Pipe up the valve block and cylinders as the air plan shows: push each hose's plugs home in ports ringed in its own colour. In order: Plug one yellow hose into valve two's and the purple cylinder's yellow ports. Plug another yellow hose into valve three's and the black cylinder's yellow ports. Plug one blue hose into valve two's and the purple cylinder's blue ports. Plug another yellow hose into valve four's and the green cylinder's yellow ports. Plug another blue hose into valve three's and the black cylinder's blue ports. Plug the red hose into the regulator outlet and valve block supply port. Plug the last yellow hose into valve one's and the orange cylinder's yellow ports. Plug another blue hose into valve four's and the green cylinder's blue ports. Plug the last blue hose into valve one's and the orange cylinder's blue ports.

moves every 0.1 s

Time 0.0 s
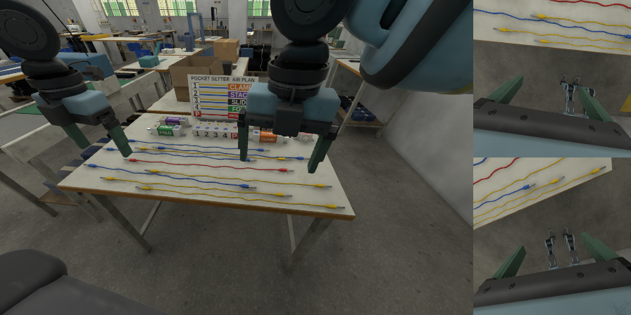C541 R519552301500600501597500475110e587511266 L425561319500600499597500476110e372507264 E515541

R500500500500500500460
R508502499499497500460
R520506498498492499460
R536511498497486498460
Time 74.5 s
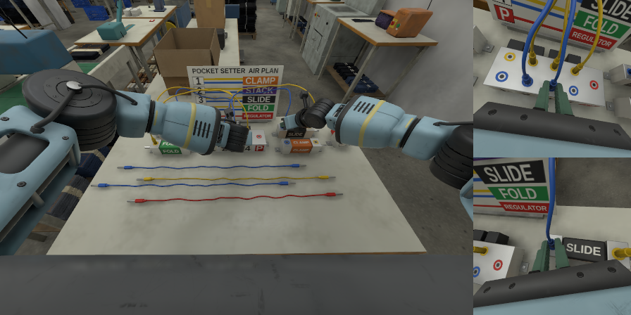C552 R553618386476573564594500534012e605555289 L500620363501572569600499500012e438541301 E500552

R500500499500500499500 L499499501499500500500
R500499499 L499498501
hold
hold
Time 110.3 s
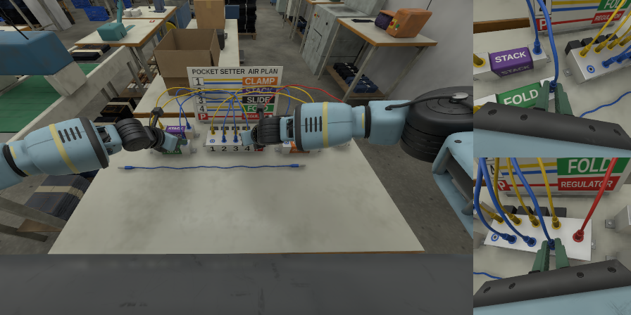C552 R512618365477574563594500534012e586545299 L447620360534573559587500450012e378558275 E500552

R503520500 L496525499
L496526499
L496526499
hold
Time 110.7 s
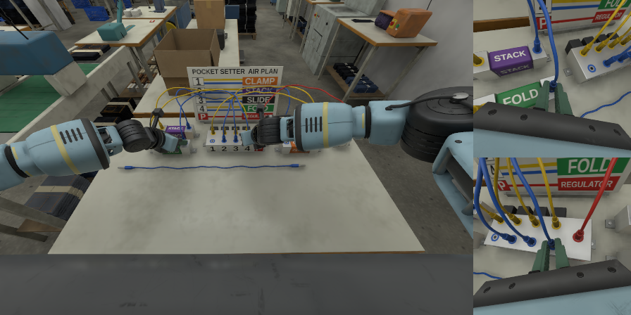C552 R512618365477574563594500534012e586545299 L447621360534573559587500450012e378558275 E500552

hold
L496524499
L496523499
R502515500496500499500 L497518499495500503500
R501510500498500499500 L498512499496500503500
R500504500499500499500 L499505500498500502500
R500499500500500499500 L500500500499500501500
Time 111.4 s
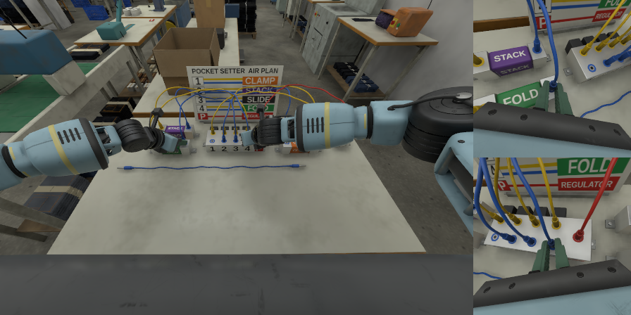C552 R512618364477574563594500534012e587545297 L447621359534573559587500450012e378558273 E500552

R500498500 L500498500500500501500e501495501
hold
hold
hold
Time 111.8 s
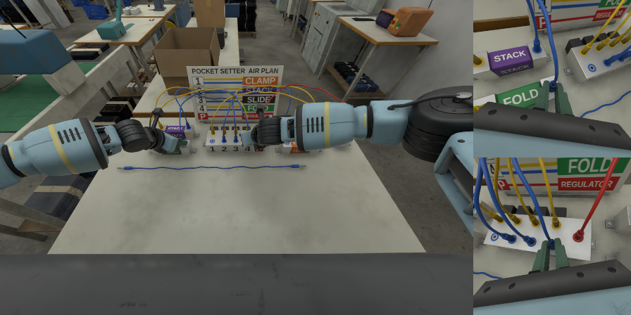C552 R512618364477574563594500534012e587545297 L448621359534574559586500450012e378557273 E500552

R500499499500500500500 L500499499500500500500
hold
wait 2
R500500499501500500516 L500500499500500500516
hold
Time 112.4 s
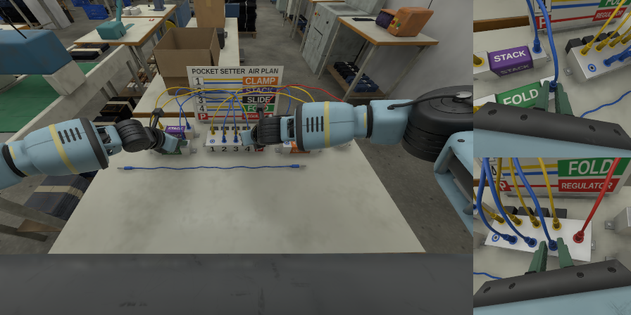C552 R512618364477574563594500534027e587545297 L448621359534574558586500450012e378557273 E500552

hold
R501503499499500500500
hold
hold
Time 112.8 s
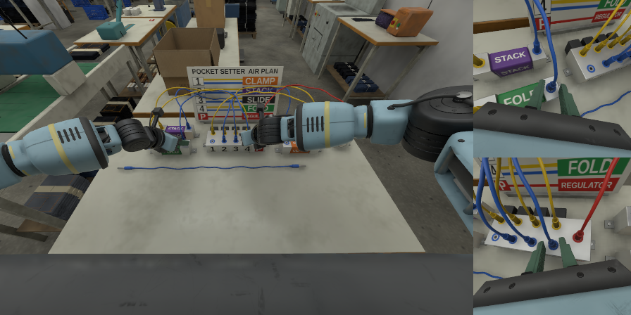C552 R512618364477574563594500534028e587545297 L448621359534574559586500450028e378557273 E500552

L499502499
R502494493 L496494493
R505484484 L493485485500500501500
R508480478497496495500 L489482479497502505500
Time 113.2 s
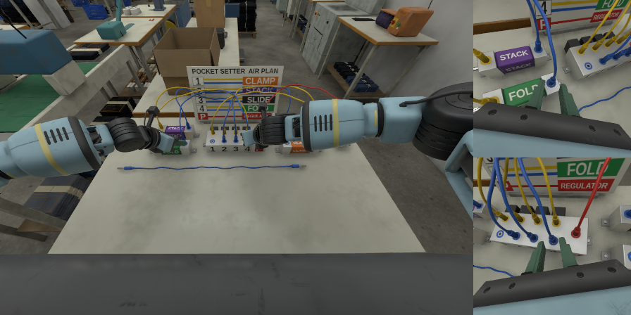C552 R514613359477575562594499535028e590542296 L446616354533574558586501449028e376555270 E500552

R510485475491491487500 L488484476494506510500
R510489476488488483500 L487488477491509515500
R511491477487487481500 L486492478489511517500
R514494477486487481500e490474499 L484494479489512518500
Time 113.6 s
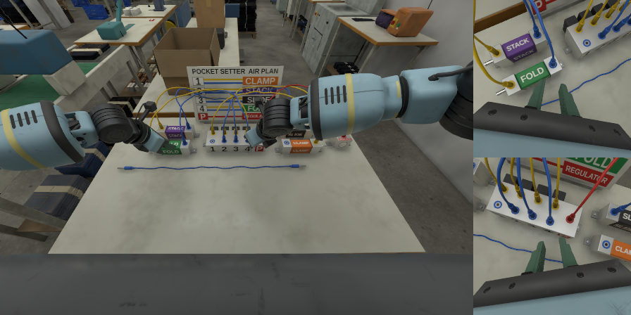C552 R519608349489588545584484552028e590530295 L439611345522587543577512437028e373548268 E500552

R517495478486487481500e490479499 L480494479489512519500
R520497480486487481500e492485499 L477496481489511519500
R522497483486486480500 L475497483488512520500
R525502485486487480500 L472501486488512520500e506488507
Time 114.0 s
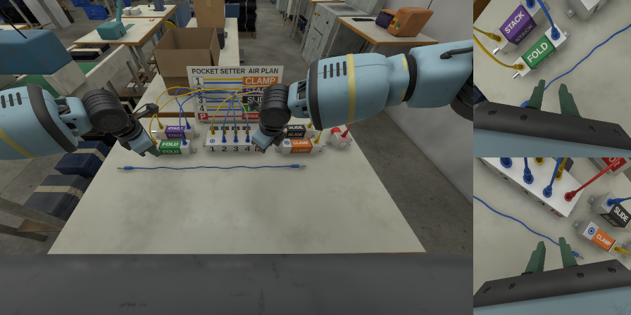C552 R528607340508596526565475572028e586522295 L429609336501597526559520422028e373542269 E500552

R526502489487487481500 L471500490489511520500
R527505491487487481500 L469503492488511520500
R527506494487487481500 L469505494488512520500
R527507497487487481500 L470506497489512519500
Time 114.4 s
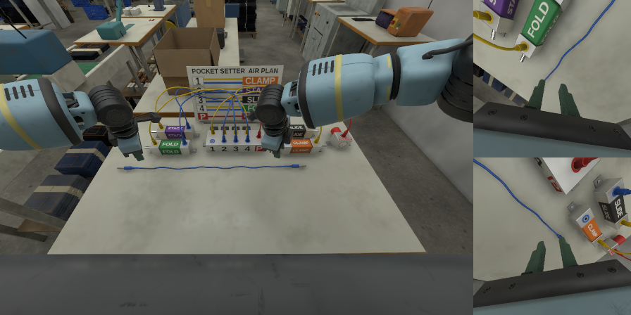C552 R540609337532594511542475588028e582522296 L415610333475596511537520409028e376538273 E500552

R526507498487487481500 L471507498489511519500
R525509500487487481500e487516506 L471508500489511519500e513496512
R525510502487487481500e487520506 L472509501489511519500
R524511503487487481500e486523506 L474510503489511519500
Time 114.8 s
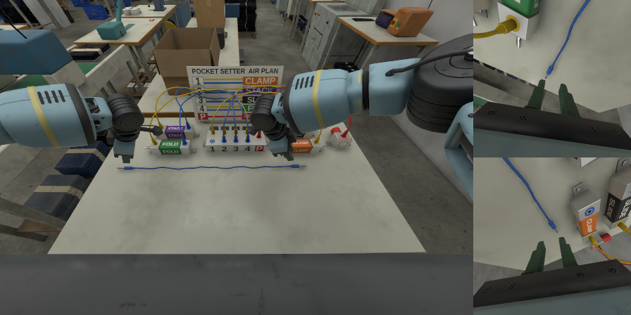C552 R551613337557582502517486597028e576529298 L403614333450587501517511402028e382537278 E500552

R522512503487487481500e485524505 L476513503489511519500
R518513504489489484500 L479513503491510517500
R515514504491491487500 L483515503493509513500
R510514502495494492500 L489516502496505508500
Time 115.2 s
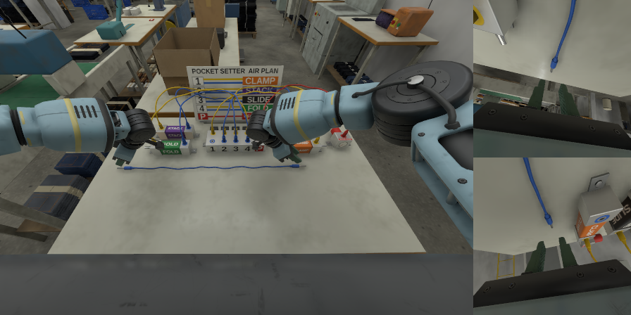C552 R558619339573568500500500600028e569538300 L394620335432574500501500400028e388540283 E500552

R505515501 L494516502
R502510501 L497510501
L500504500
hold
R500500500
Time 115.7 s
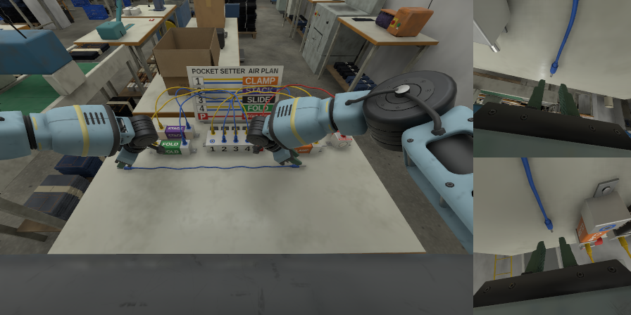C552 R559622339574567501499500600028e568541300 L393623335431573500501500400028e389543284 E500552

R500501500 L500501500
R500508501 L500507501
R500516501 L500515501500499500500
R499521501e499522500 L501519501
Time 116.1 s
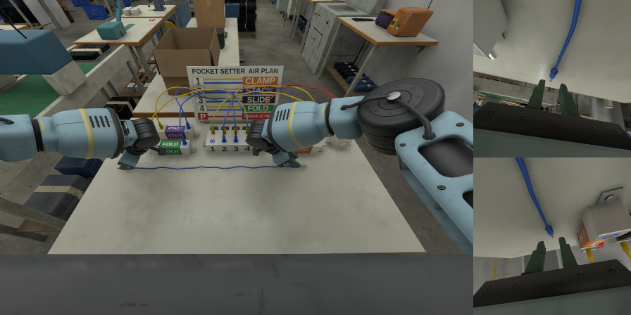C552 R559627339574567501499500600028e567544300 L393628335431573499502500400028e390545285 E500552

R500521501e500523499 L500520501500499500500
R501516500 L500515500
R500509500500499500500 L500509500
R499505500
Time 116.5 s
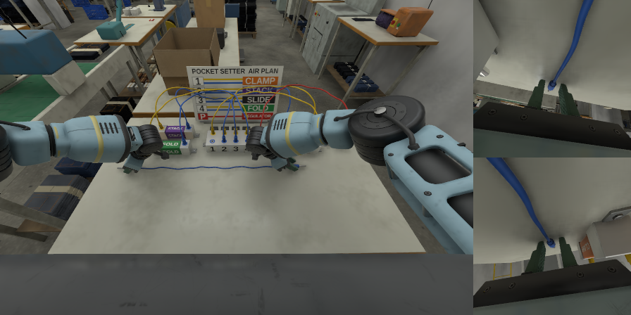C552 R559632339574567501499500600028e567551300 L393633335431573499502500400028e392549286 E500552

L500502500
hold
hold
R500501500500500500472 L500500500500500500472
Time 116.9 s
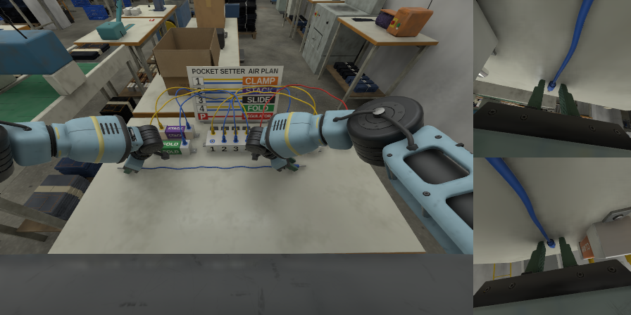C552 R559632340575567501499500600028e567551300 L393633336431572499502500400028e392550286 E500552

hold
hold
R500501499
R500500499 L500499500
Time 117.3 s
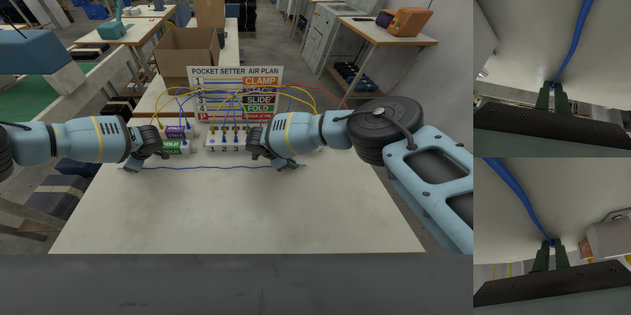C552 R559632340575567501499500600013e567551300 L394633335431572499502500400011e392549286 E500552

R500491499 L500490500
R500478499500502501500 L500477500500499499500
R500463499503509503500 L501463499502491497500
R499454498505518506500e514471499 L501454498505482495500e492476495
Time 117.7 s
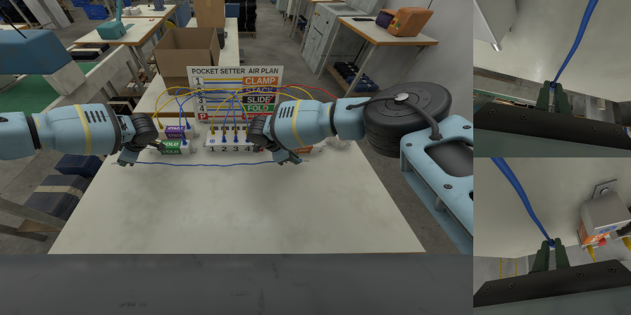C552 R559621339572569496508497600013e570545300 L394621335434575494512503401011e390545284 E500552

R499451499507523508500e516470498 L501451499506478494500
R498451500508523508500e516472497 L502451501506477493500
R498454501508523508500e515476496 L502453502506478492500
R497455503508523509500e514477495 L502454505507478491500
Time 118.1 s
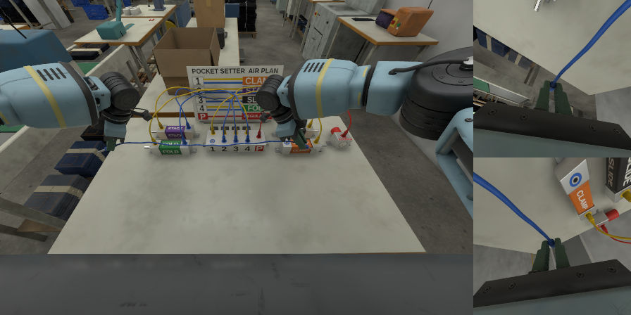C552 R558600339558579482543489590013e577533298 L395600336447583482544509411011e387535282 E500552

R497459505508522510500 L502459507508478491500
R497464507509522510500 L503464508509479490500
R497469509511521511500 L507469511510480489500
R497477509511520511500 L513477513510482489500
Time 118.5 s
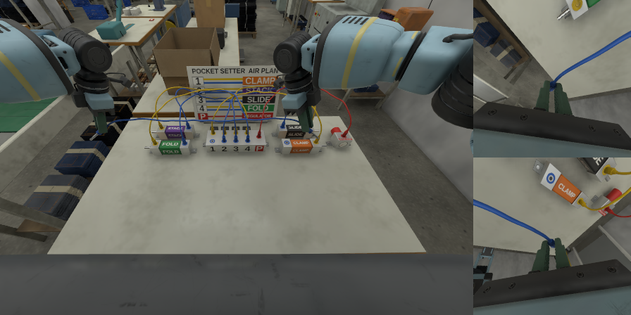C552 R556585342538590479571486569013e584525296 L397585340467592480571511431011e385530280 E500552

R497487512512519512500 L526486515511483488500
R497495514513518513500 L541494517512483487500e506497504
R497500514514516512500 L552499517512486488500e510498508
R497500514514513511500 L559499517513489488500e510500508
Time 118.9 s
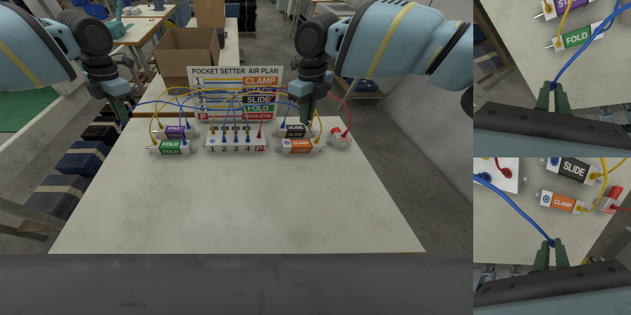C552 R555582348517598491588489546013e592524293 L416583347487599493587507451011e388529281 E500552

R497501513513511510500 L562500516513491489500e511501508
R498501513513509510500 L562500515512493489500e513503510
R499501512513507509500e519499491 L562501514512495489500e514502510
R499501512513505509500 L561501514514496490500
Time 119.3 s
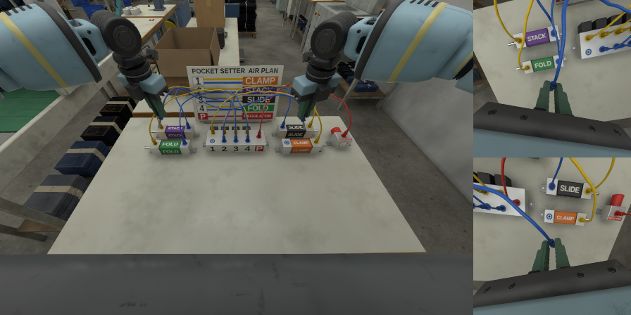C552 R554583354502600509594495533013e600524289 L443583354503599511592501461011e393529286 E500552

R498504511515504509500 L561503514515497490500
R498509511516504509500 L560509513516499489500
R499515511518502509500 L554516513519501489500
R498521511521500509500 L547522512522503489500e500517502
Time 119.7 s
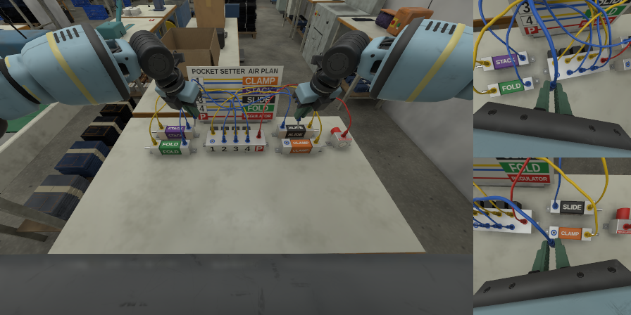C552 R554588359490593534596500528013e610527285 L468588360518591536592497461011e399534289 E500552

R498527508522498509500 L532528509524505489500e491521497
R498530506522497508500 L516532506524507490500
R498529504519496506500 L505532504520507493500
R497528502514496503500e510520493 L501531502515506495500
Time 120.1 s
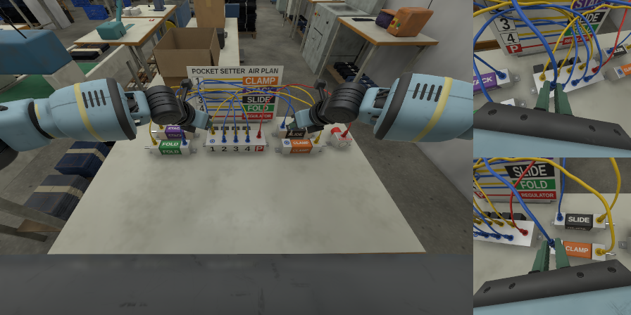C552 R553600361479578559595501533013e619537279 L475601362534573560588499452011e394545287 E500552

R499523501509497502500e504514497 L500525501509504497500
R500517500 L499520501
R501511500 L499512500
hold
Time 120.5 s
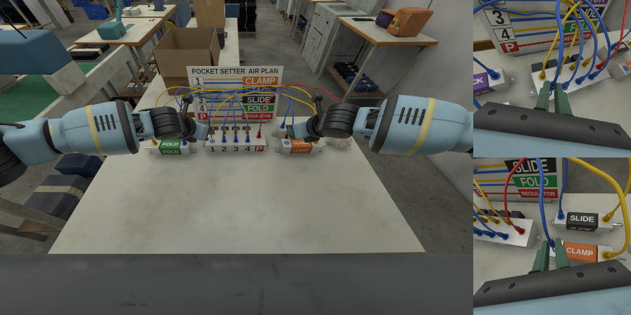C552 R552607361476574563594500535013e620542278 L475609362537569563587499450011e393552286 E500552

hold
hold
R500500500
hold
R500503499 L500504501501500500500
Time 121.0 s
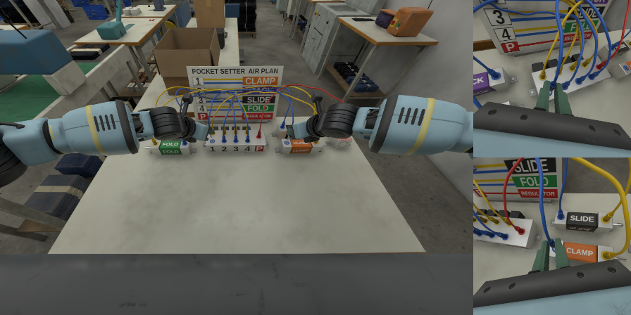C552 R552607361477574563594500535013e620542278 L475608362537569563587500450011e392552286 E500552

R501508499501500501500 L501510502
R501510499 L502512502501500500500
R501509500 L501510501
R500508500 L500508500
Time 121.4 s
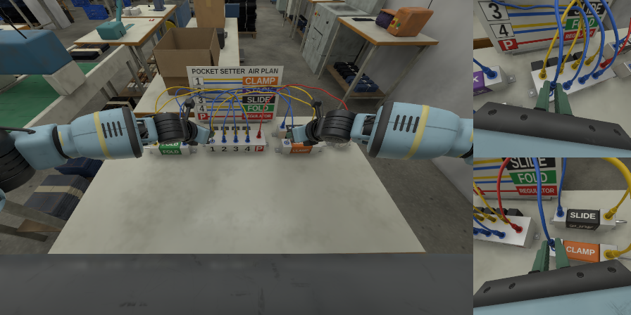C552 R553610361476573564594501535013e620545278 L476613363537568564587500450011e393555286 E500552

R500508500 L499507500
R500505500 L500505500
hold
hold
R500501499 L500501500
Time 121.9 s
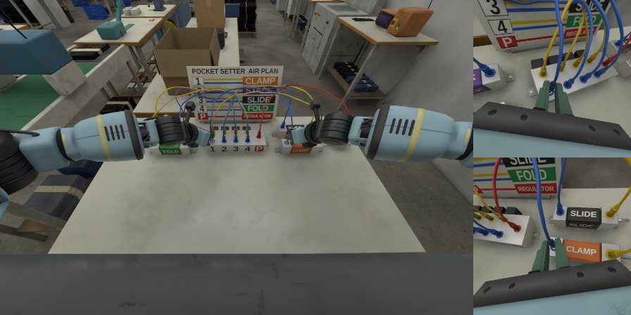C552 R553613361476573564594501535013e620546278 L476615363537568564587500450012e394557286 E500552

R500506499 L499505500
R501511499499500500500 L499510500499500501500
R501514500498500500500 L498515501498499501500e504502502
R501519500497501499500 L498520501497499501500
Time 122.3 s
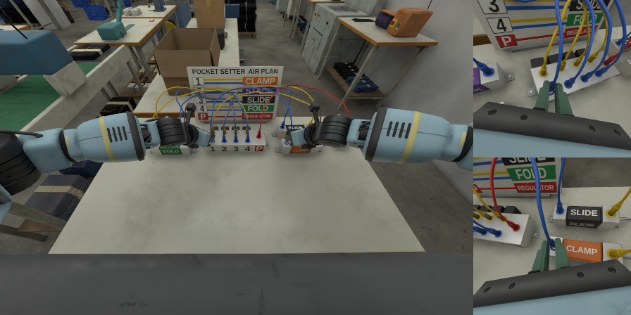C552 R553614362476573564594501535013e620548279 L476616363537568564586500450012e394558287 E500552

R502521500496501499500 L497522501
R502523500 L497526501496499502500
R502528500495501499500 L496529501
R503529499 L496528502495499503500
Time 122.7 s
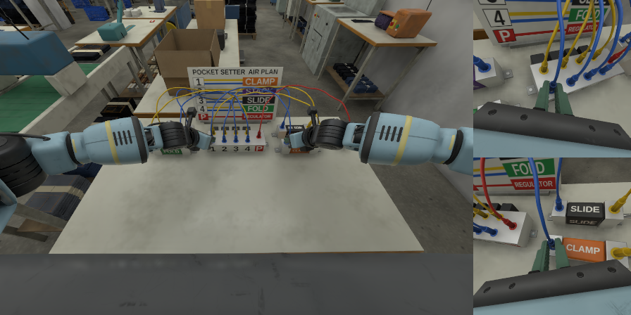C552 R553619363476573564594501534013e619550281 L476621364537568563587499450012e395560287 E500552

R503521499
R503521499495500498500 L496523502
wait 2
L496524501
L496523501
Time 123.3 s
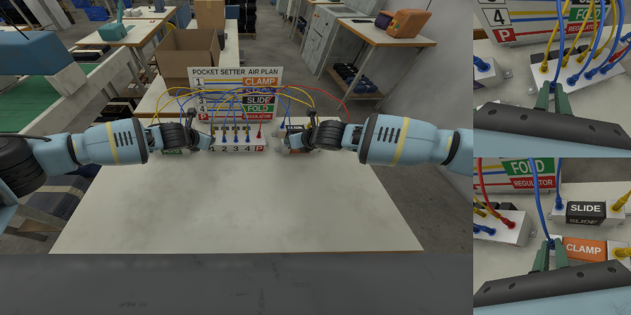C552 R553619363476573564594501534013e619551281 L476621364537568564587500450012e395560288 E500552

R502516498495501499500e497499503 L497518501496499502500
R502510498497500499500e499497502 L498511501497500502500
R501504499498500499500 L499505501498500502500
R500499499499500499500 L500499501500500501500
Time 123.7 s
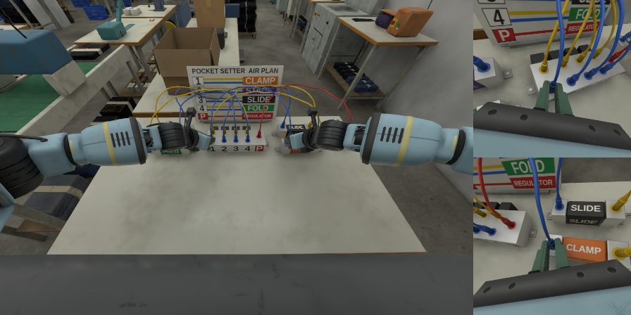C552 R553618361476573564594501534013e619549279 L476620362537568564587500450012e394560286 E500552

R500498499 L500498501
R500498499500500500500
hold
hold
R500500499 L500500499500500500500
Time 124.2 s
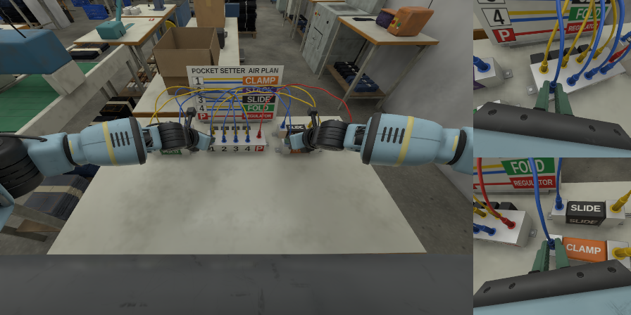C552 R553618361476573564594501534013e619549278 L476620362537568563587500450012e394560285 E500552

hold
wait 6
R500500500500500500516 L500500500500500500516
hold
hold
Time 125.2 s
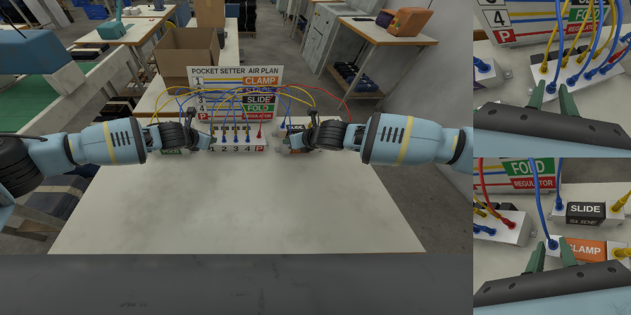C552 R553618361476573564594501534029e619549279 L476620363537568564587500450028e394560286 E500552

R500501499
hold
R502496495 L497496495
R505487488 L492488489500500501500
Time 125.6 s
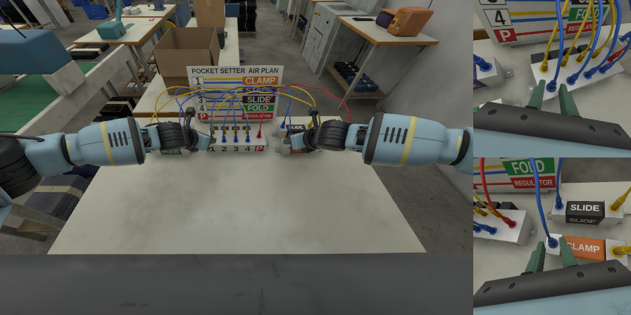C552 R553617359476573564594500534029e620549278 L475618361537568563587500450028e394559285 E500552

R512479480 L485480481
R521476472 L477476473
R528476468 L471477468
R531479468 L468480467
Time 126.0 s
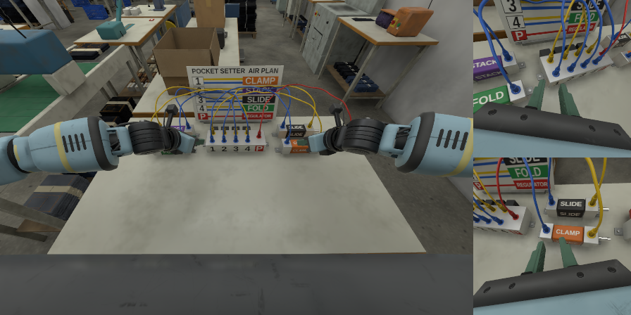C552 R563606347476573564594500534029e631544267 L464609349536568564587501450028e382554277 E500552

R534484467e527491457 L465484467e465486465
R536489467 L465488467e467487462
R536493466 L466492466e470492459
R535498465 L467497465500500500500e472495456
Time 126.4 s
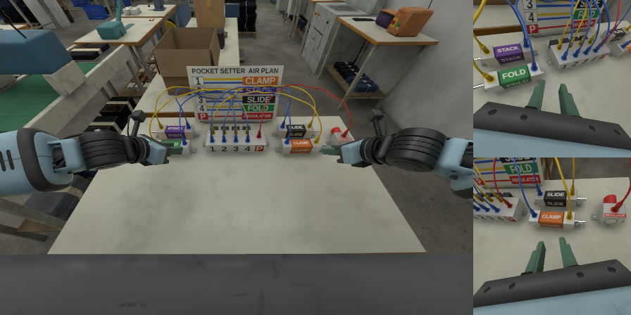C552 R579602332476573564594501534029e642542246 L449604334536568564587501450028e367549260 E500552

R530503466 L471502466e478496459
R523507468 L479506468
R514508475 L487508475
R507508483 L494509483
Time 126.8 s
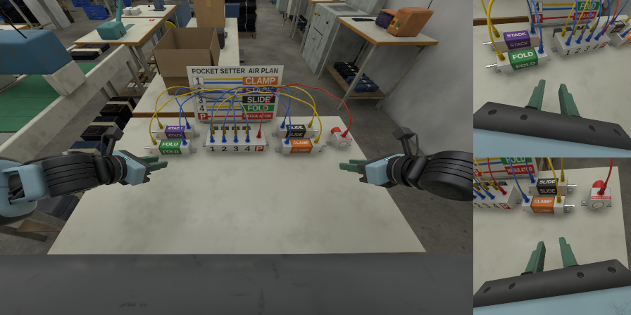C552 R587604320476573564594500534029e647545227 L441606322536568564587501450028e360549245 E500552

R503505491 L498506491
R501503497
hold
hold
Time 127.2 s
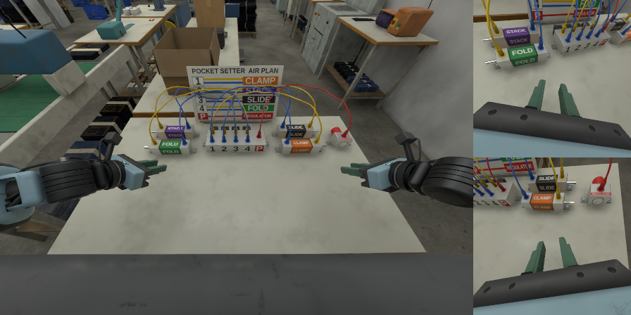C552 R588605318476573564594500534029e647545225 L441607320536568564587500450028e359549243 E500552

L500500500
hold
hold
hold
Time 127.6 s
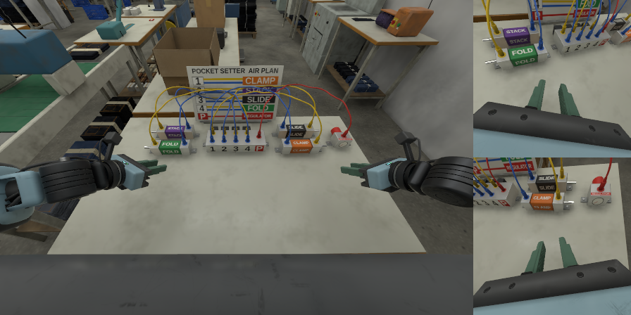C552 R588605318476573564594500534029e647545225 L441607320536568564587500450028e359549243 E500552

hold
hold
hold
hold
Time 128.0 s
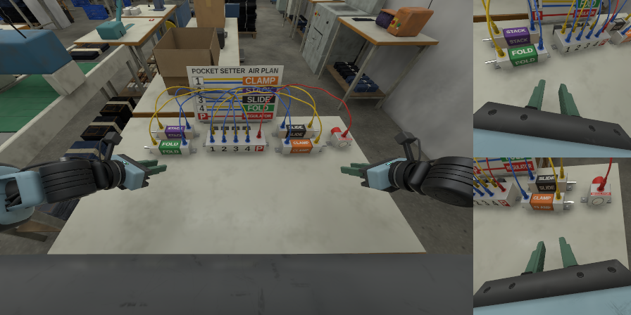C552 R588605318476573564594500534029e647545225 L441607320536568564587500450028e359549243 E500552

done
